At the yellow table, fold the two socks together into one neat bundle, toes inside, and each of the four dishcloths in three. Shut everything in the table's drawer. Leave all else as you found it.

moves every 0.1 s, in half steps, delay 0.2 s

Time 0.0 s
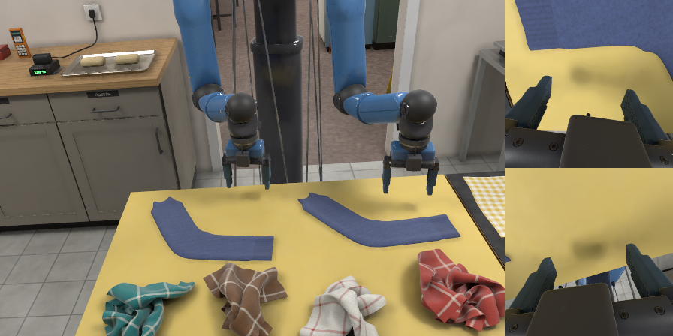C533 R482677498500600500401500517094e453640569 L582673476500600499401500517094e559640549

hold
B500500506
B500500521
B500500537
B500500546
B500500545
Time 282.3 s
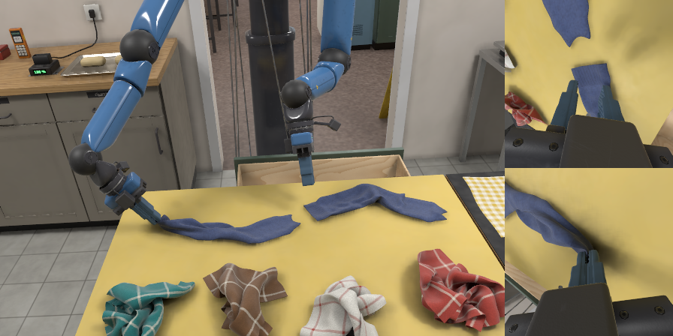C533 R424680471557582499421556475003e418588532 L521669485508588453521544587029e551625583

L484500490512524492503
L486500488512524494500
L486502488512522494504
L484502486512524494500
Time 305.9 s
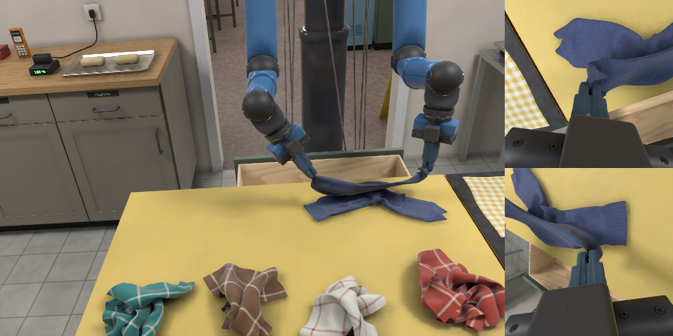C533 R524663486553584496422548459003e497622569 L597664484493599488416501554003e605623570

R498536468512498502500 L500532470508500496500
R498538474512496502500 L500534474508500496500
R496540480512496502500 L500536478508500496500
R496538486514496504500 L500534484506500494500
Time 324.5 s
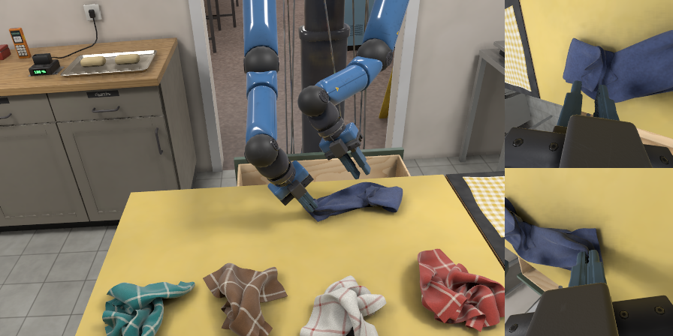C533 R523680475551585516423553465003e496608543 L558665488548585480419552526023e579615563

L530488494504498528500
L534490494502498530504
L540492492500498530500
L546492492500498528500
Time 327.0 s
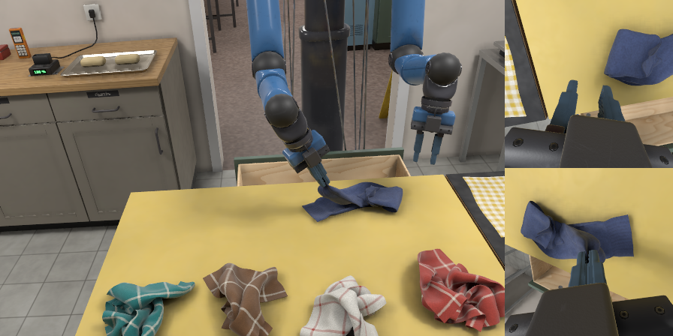C533 R533662479540591504413540471003e502617557 L598660491484596478406492534030e607625581

R546478516496518514500 L544496520496506510500
R548488512496518514500 L540498518496506510500
R550496506496520514500 L534500516496506510500
R552500504498522516500 L532500516498508510500
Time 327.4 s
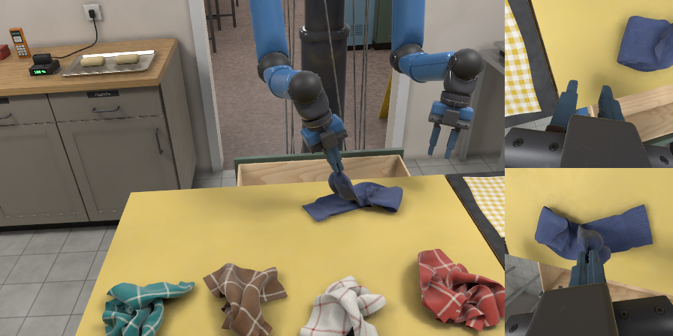C533 R542656483531595495406530482003e507618562 L608659495475594476409486540030e609626585

R554500502498524516500 L530500514498508510500
R552502500500522514500 L522500510498504508500
R550504500502520514500 L514500508500502506500
R548510500504518512500
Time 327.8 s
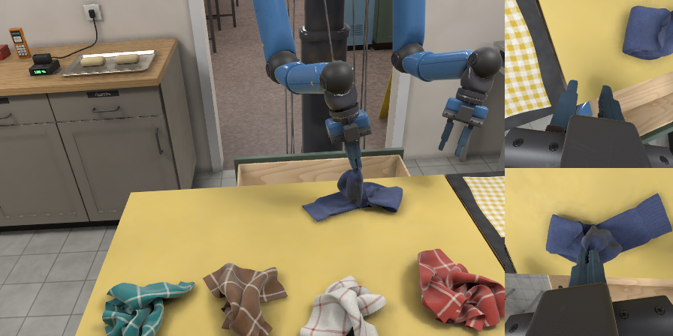C533 R554656483518598489402518498003e514617561 L615659498467591475413480545030e610626586

R546520498504516510500
R544528494506514508500
R542534492506512506500
R538536492506512506500
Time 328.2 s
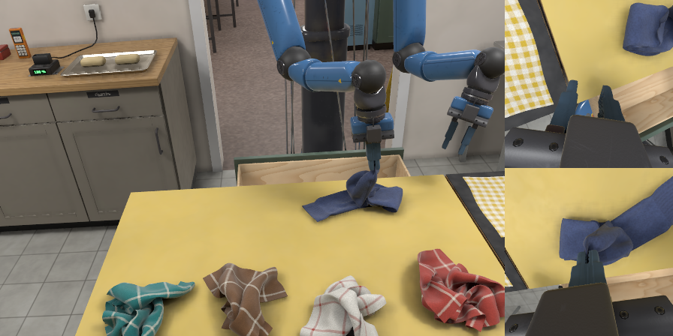C533 R565660483508599491401509512003e522613556 L616659499465590476414479545030e610626586

R534538494506510506500
R530540496508508504500
R526540496508506504500
R520532496506504502500
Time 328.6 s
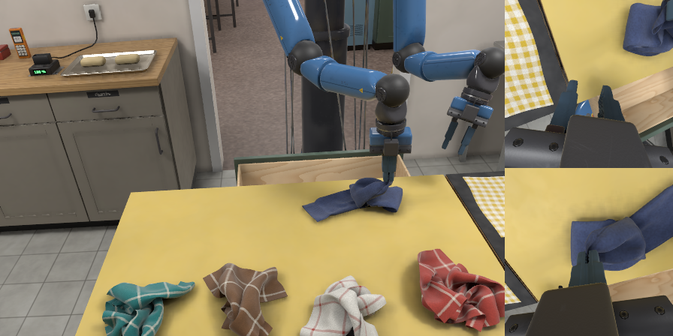C533 R572667481503600495402504519003e528608552 L616659499465591476413479545030e610626586

R512524498504504502500
R504512502
hold
R500500502
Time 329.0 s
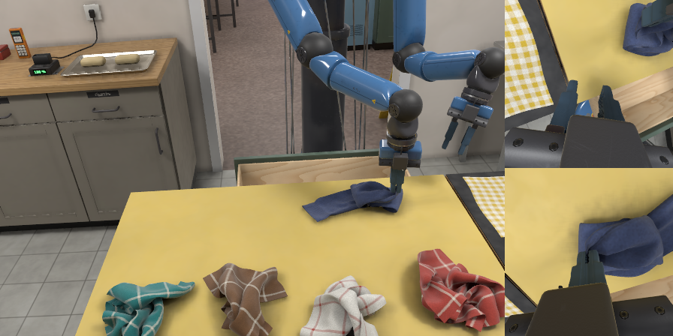C533 R577675480500600500403500523003e533602546 L616659499465591476413479545030e610626586

hold
hold
R502494502500498500500
R506488506500496500500
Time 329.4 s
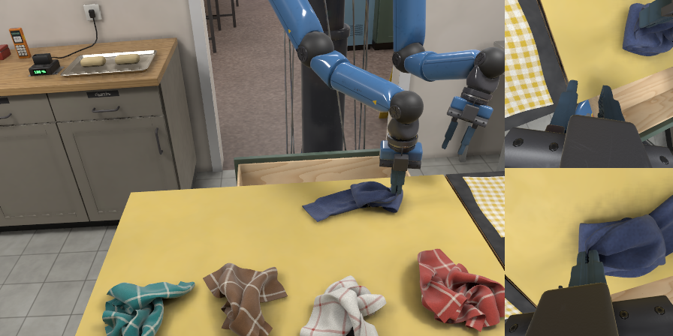C533 R577675481500600500403500524003e533601546 L616659499465591476413479545030e610626586

R510488510500494500500
R512488512500492500500
R514492512500494500500
R516498510500496500500
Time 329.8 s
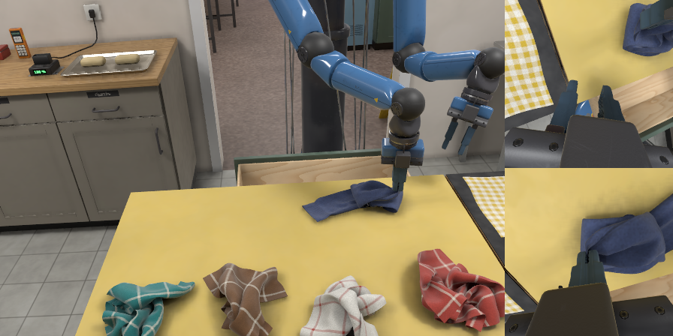C533 R578673482500600500402500521003e533602547 L616659499465591476413479545030e610626586

R518506510500496500500
R516508510500496500500
R512508508500496500500
R510508506
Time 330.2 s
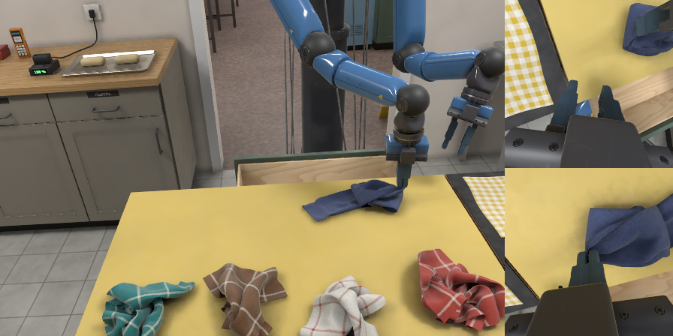C533 R582673484500600500401500517003e535602548 L616659499465591476413479545030e610626586

R506506504
hold
hold
hold
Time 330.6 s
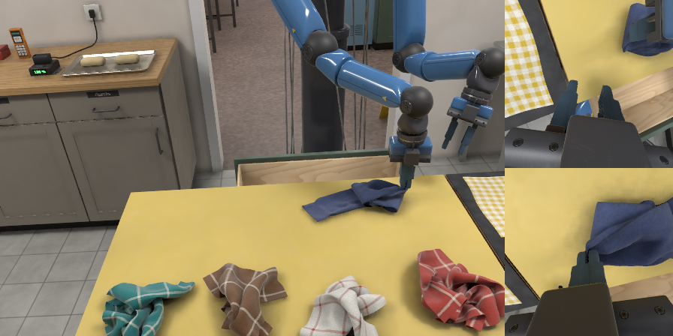C533 R584675485500600500401500515003e536601548 L616659499465591476413479545030e610626586

hold
R498498502
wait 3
R500506502
R500514504
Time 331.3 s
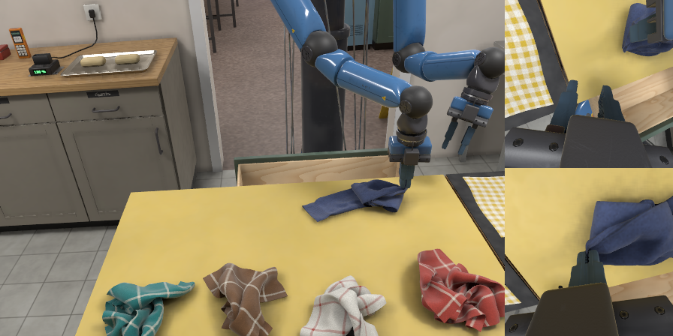C533 R584675486500600500401500515003e536602548 L616659499465591476413479545030e610626586

R500518504
R500516502
R500508502
hold
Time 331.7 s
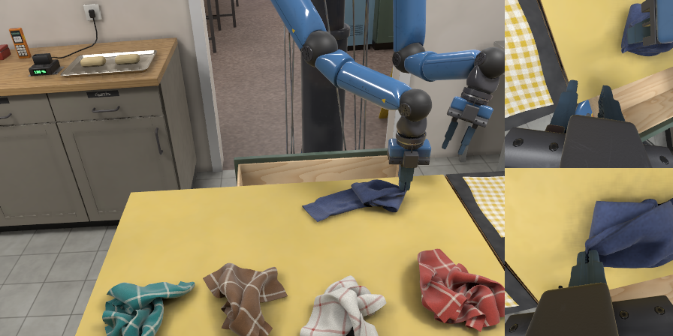C533 R584678486500600500401500515003e536601548 L616659499465591476413479545030e610626586

R500500500
hold
hold
R500500500500500500510
